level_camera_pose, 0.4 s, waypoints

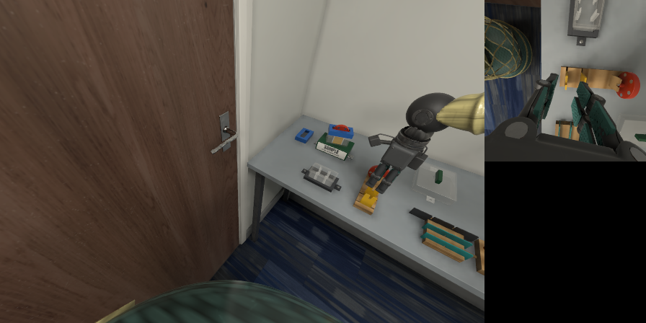R 424 444 388, -1 100 -1, 78 1 63, 36. Camera 583, 0 68 73, 100 0 0
R606611347499600499578501563036

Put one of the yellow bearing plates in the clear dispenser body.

R608619347500600500563500578036
